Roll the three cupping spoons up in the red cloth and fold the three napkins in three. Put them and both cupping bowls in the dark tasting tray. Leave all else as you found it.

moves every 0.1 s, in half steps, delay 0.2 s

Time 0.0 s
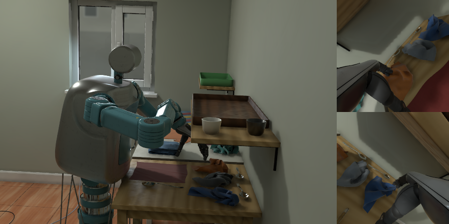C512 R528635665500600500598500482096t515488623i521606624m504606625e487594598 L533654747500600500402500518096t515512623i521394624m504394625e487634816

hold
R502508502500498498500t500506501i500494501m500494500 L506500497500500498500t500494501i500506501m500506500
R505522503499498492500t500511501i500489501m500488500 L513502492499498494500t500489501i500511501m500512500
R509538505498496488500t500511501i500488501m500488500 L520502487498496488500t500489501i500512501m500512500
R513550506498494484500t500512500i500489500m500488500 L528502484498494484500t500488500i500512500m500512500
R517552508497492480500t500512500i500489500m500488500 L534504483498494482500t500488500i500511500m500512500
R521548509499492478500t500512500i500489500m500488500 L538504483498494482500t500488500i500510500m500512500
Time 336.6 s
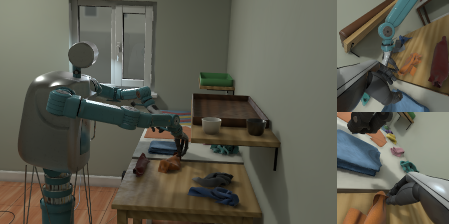C512 R521665767499600500569500573000t514541626i522550626m504548626e459604696 L489641791507600495422508562032t515477624i521430625m504430625e421607863

Ri496486494
hold
hold
R502488500500502498500
R502476498502506498500
R503464494501508496500
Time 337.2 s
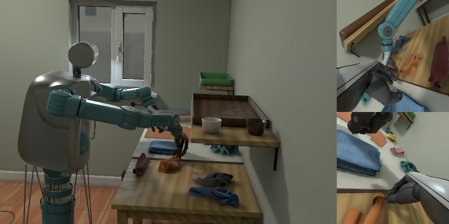C512 R521665767499600500568500573000t514544625i524548625m505548626e459604696 L489641791507600495422508562032t515477624i521430625m504430625e421607863

R503462492501510496500e512472472
R501460490504512497500
R500464488504512497500
R500468482504514497500
R497470480503516495500e505494465
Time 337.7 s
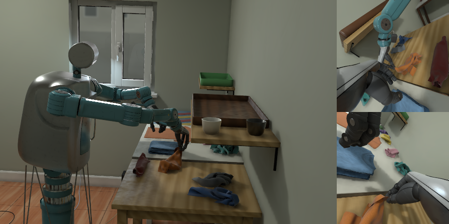C512 R522656766503600502574497567000t514544625i524548625m505548626e461598690 L489641791507600495422508562032t515477624i521430625m504430625e421608863

R496470472501518496500e505498461
R496472468501518496500e504492459
R495476464504516497500
R495480464504514497500
R496484468502512498500
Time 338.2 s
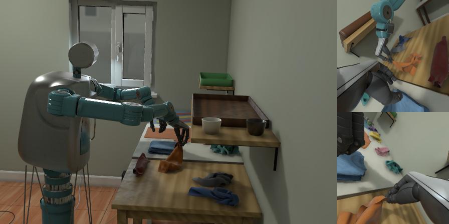C512 R522648760507600504583492556000t514544625i524548625m505548626e463595680 L489641791507600495422508562032t515477624i521430625m504430625e421608863

R497490476500508498500
R496496488500504500500
R499500496500502500500
hold
hold
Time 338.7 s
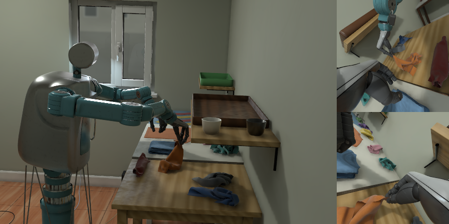C512 R521645753509599505587489548000t514544625i524548625m505548626e463594672 L489641791507600495422508562032t515477624i521430625m504430625e421608863

hold
R501500490 L501502494500496500500
R503502477500498498500 L502504488500492500500
R507504465 L503508481500488502500
R508504458502498498500 L503510475502484502500
R508504458502498498500 L504512473502482502500
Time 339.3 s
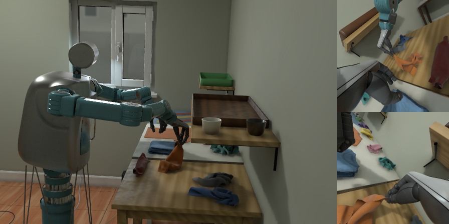C512 R521645751510599505587489548000t514544625i524548625m505548626e463594670 L490641790507600495420508560032t515477624i521430625m504430625e422609862

R507504461502496498500e493498463 L506512473502482502500
R507504463e493496467 L506514473500484502500
R506504467502498498500e494500469 L506516471500484502500
R506508469 L506518469502482502500
R506506471 L508518469502480502500
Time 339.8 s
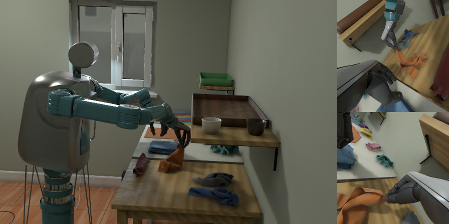C512 R523646740512599506586487550000t514544625i524548625m505548626e461595661 L491644783505600497412506547032t515477624i521430625m504430625e429615856

R505506475502498500500 L508516469500478502500
R503506477502498498500 L510518468500478502500
R503508477 L509520466500480502500
R505508477500500498500 L509522466503480504500
R503508481 L509522466503480504500
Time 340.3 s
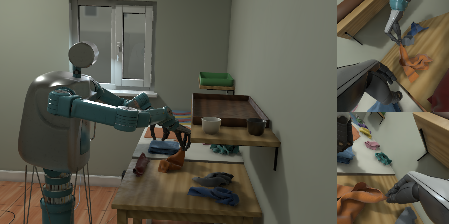C512 R524647733513599508585485551000t514544625i524548625m505548626e460596654 L493649775503600498405504530032t515477624i521430625m504430625e436623846

R502508484502498498500 L511522466500480502500
R502508488 L512520468500482502500
R503506492 L508518473500484502500
R501506494 L507514479500488500500
R499504496 L506510485500492500500
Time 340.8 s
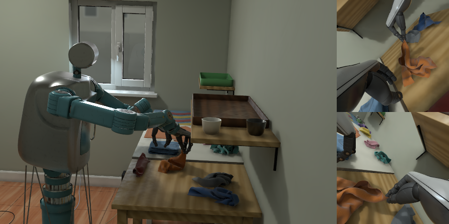C512 R525649728515599509584483552000t514544625i524548625m505548626e458597650 L495655766501600500401501513032t515477624i521430625m504430625e443630834

R500502498 L503506492
L499502496500498500500
L500500500
hold
hold
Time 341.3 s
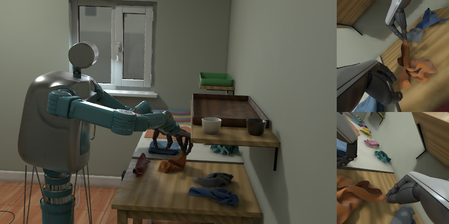C512 R525650727515599509584483552000t514544625i524548625m505548626e458598650 L496657763500600500400500506032t515477624i521430625m504430625e444632829

L506506497500498500500t500496500i500504500m500504500
L511510492500496500500e507498491
L514516486500494500500t500496500m500504500
L518518485500492500500t500497500i500503500m500503500
L516520486500492500500t500499500i500501500m500501500
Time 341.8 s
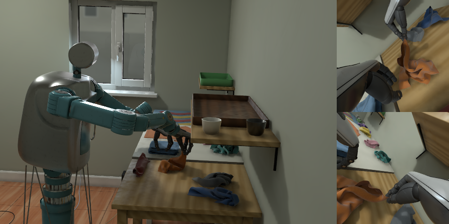C512 R525650728515599509584483552000t514544625i524548625m505548626e458598650 L498658762500600500400500504025t515473624i521433625m504433625e445632828

L514520488500490500500t501491498i500506499m500503499
L513522490500490500500t500501500i500499500m499500500
L509524493500492500500t501493498i500504499m500503499
L505524493500494500500t500502501i500499501m500500501
L503524495500494500500t500497500i500502500m500501500
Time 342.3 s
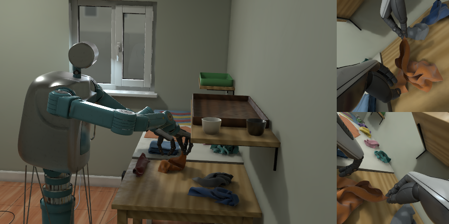C512 R525650727515599508584483552000t514544625i524548625m505548626e458598650 L502664759500600500400500496017t515469623i521437625m504436625e446633822

L502524498t501490497i500507498m500503499
L500526500500498498500t499502501i500499500m500499500
L500526500
L500524500m500498501
L500518498
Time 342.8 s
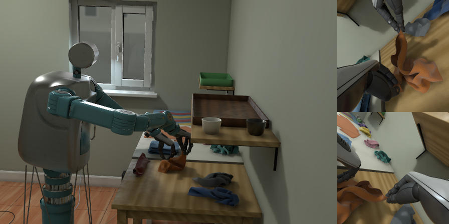C512 R525650728515599509584483552000t514544625i524548625m505548626e458598650 L502670758500600500400500492011t516465623i521440624m504437624e445636820

L500514500
L500508500
hold
hold
hold
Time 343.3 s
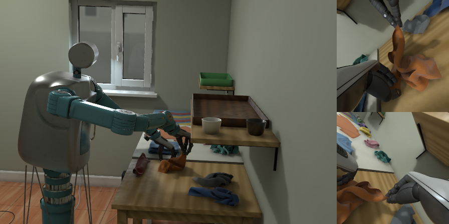C512 R525650728515599509584483552000t514544625i524548625m505548626e458598650 L503674758500600500400500492018t515469624i521437625m504436625e444637820

L500502500t500498500i500499500
L498506500500500502500t501494498i500502499m500502499
L496510501t500498500i500501500m500502500
L496512501t500497499m500501500
L498512500t501491497i500505499m500502499
L498514500500500502500t502484494i500509497m500504498
L498512500t501487496
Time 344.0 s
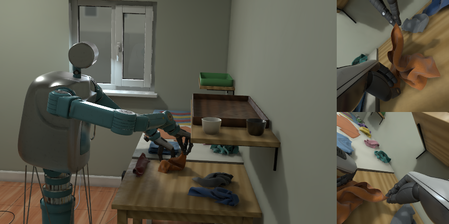C512 R525650727515599509584483552000t514544625i524548625m505548626e458598650 L502675758500600500400500492013t515466624i521438625m504438625e443638820

L496508501i500504499
Lt500497500i500502500
L500500500500500500500t499511504i500493503m500496503
Lt500505502i500497501m500498501
Lt501497499i500502500m500502500
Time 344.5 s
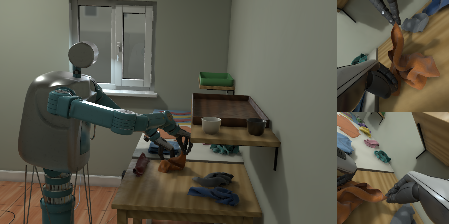C512 R525650728515599509584483552000t514544625i524548625m505548626e458598650 L502676758500600500400500492000t516454620i521444623m504442623e443638820

Lt501489496i500506498m500504499
Lt501491497
L500502500t499512503i500494502m500496502
Li500493503
L500504500i500493503
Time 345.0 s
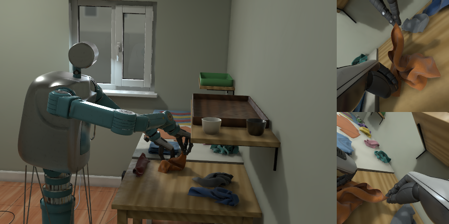C512 R525650728515599509584483552000t514544625i524548625m505548626e458598650 L502676758500600500400500492000t516454621i521444623m504444623e443638820

Li501493502m500497501
L500508502t500503501
Li501493502m500498501
Lt500503501m500498501
hold
L500510502
Li500493501
Lt500503500
Lt500504500
hold
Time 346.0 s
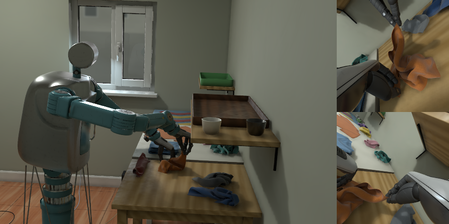C512 R525650727515599509584483552000t514544625i524548625m505548626e458598650 L502675758501600499400500492012t515466624i521439625m504439625e443638820

Lt500504501m500498501
Li500494502
hold
hold
L498508500m500498501
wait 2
Li501495501
L500510502m499498500
Lt500500501
Lt500499500
L500508502
Lm500501500
Lt500499500i500497501
Lm501501500
hold
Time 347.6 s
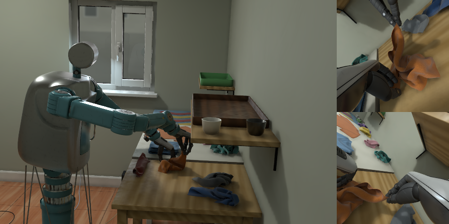C512 R525650727515599509584483552000t514544625i524548625m505548626e458598650 L502675758500600499400500492015t515468625i521438626m504438625e443638820

hold
Li500497501m500501500
hold
hold
Li500498501
L498510502t499499499
hold
hold
Li500498500
Lt501501500
hold
L498508500
hold
hold
L498510502
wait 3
Li500499500
Lm500499500
hold
hold
Lt500500501
hold
hold
Li500500501
hold
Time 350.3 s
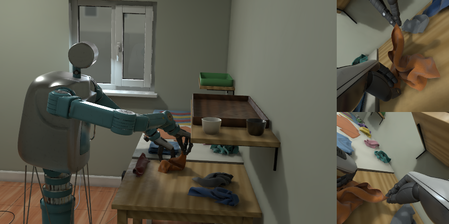C512 R525650727515599509584483552000t514544625i524548625m505548626e458598650 L502675758501600499400501492014t515467624i521438625m504439625e443638820

L500508502
hold
L498510502
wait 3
Lt499500499
hold
hold
Li501500499m500501500
Lt501500500
L496508501
Li500499500
L496508501
L496510501t500501501i499499501m500499501
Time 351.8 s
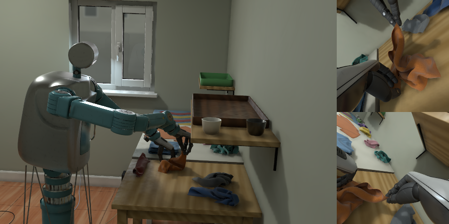C512 R525650728515599509584483552000t514544625i524548625m505548626e458598650 L502675758501600499400500492013t515467624i522439625m504439625e443638820

L496510501
hold
L496510501
hold
Lt501502501
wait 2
Lm500499500
Lt501503500
Li500501500
hold
L496510501t500503500
L494508501
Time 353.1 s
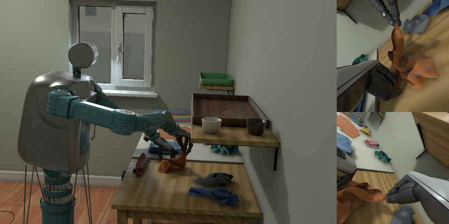C512 R525650727515599509584483552000t514544625i524548625m505548626e458598650 L502675758501600499400501492014t515467624i521439625m504439625e443638820

L494510501
Lt500501501
hold
Lt500500501
L496510501
Lm500501500
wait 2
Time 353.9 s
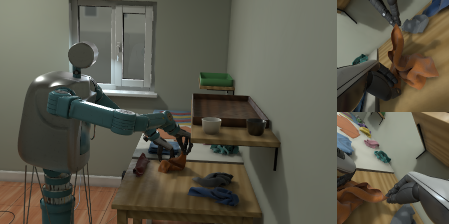C512 R525650727515599509584483552000t514544625i524548625m505548626e458598650 L501675758500600499400500492014t515467625i521439626m504439625e443638820

hold
Lt499501500
Li500499500
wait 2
L500500500
L498498500t499502500
L498492500
L498486502t500500499
L500482500t500499500
L500484500i500501500
hold
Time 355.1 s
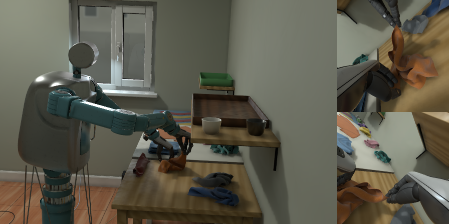C512 R525650728515599509584483552000t514544625i524548625m505548626e458598650 L501674758500600500400500492015t515469624i521438625m504439625e443638820

L502496500
hold
L500500500
hold
hold
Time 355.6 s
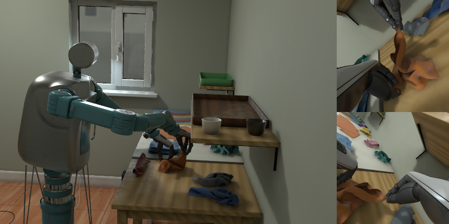C512 R525650728515599509584483552000t514544625i524548625m505548626e458598650 L501671758500600500400500492014t515468625i521439625m504439625e444637820

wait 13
L502502500t500505500i500495500m500495500
L504504501500498500500i500494500
L504506501
L504506501i500498500m500498500
L504506501500498502500
L502504502
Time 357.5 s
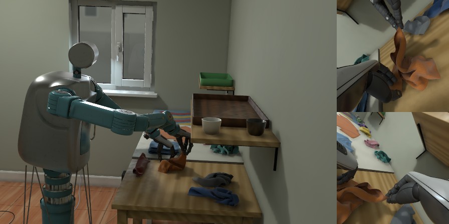C512 R525650728515599509584483552000t514544625i524548625m505548626e458598650 L502672758500600500400500491023t515472625i521434625m504434625e443638820

L502502502
hold
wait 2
L500504500
L500510500
L500516500
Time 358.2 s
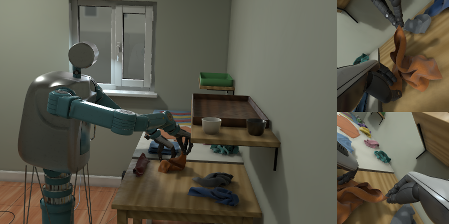C512 R525650728515599509584483552000t514544625i524548625m505548626e458598650 L502673758499600500400499490024t515473625i521434625m504434625e444638820

L500518500
L498516500
L498516500
L498514500t501500500
L496512501
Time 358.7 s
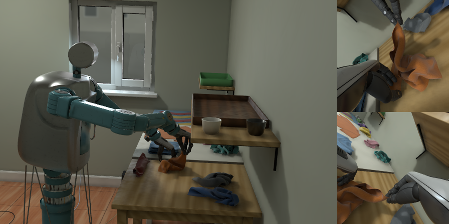C512 R525650727515599509584483552000t514544625i524548625m505548626e458598650 L503675758500600499400500490023t515473625i521435625m504434625e443638820

L496510501
hold
Li500498501m500498501
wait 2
L498510500
hold
Li501498501
hold
Lt500496500i501502500m500502500
L496510501t500494500i500506500m500505500
hold
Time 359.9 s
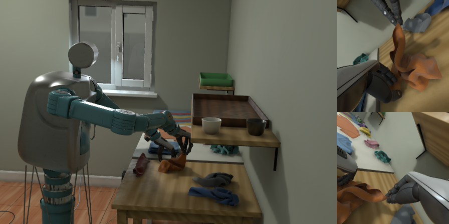C512 R525650728515599509584483552000t514544625i524548625m505548626e458598650 L503675758500600499401500490024t515473625i521434626m504434625e443639820

Lt500495500i500506500m500505500
Lt500495500i500506500m500505500
Lt500495500i500506500m500505500
L496510501t500495500i500507500m500505500
Lt500495500i500507500m500505500
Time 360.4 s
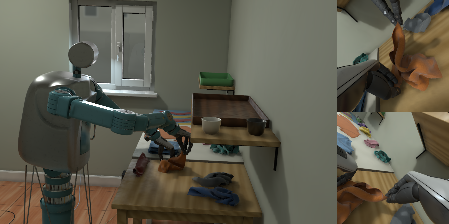C512 R525650727515599509584483552000t514544625i524548625m505548626e458598650 L503675758500600499400500490009t515465625i521441626m504441625e443639820

Lt500495500i500507499m500505500
Lt500494500i500507498m500505500
Lt500494500m500505500
Li499502499m500503500
Lt501488495i498510496m500505498
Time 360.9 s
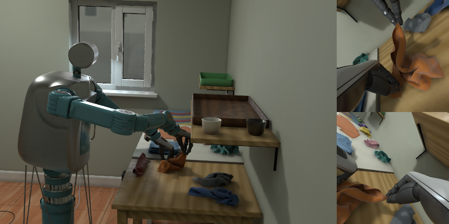C512 R525650727515599509584483552000t514544625i524548625m505548626e458598650 L502675758500600499400500490000t515459625i522450626m504448625e443639820

Lt502477491i497516493m501507496
Lt504469486i497520490m501509495
L498508502i496518491
L498508502i495516492
L496508503
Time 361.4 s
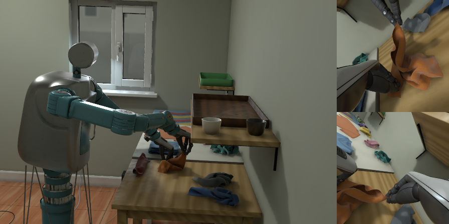C512 R525650727515599509584483552000t514544625i524548625m505548626e458598650 L502675758499600499400499490000t515457625i524454624m505453625e443639820

hold
L496510503
hold
L496510503
L494510503
hold
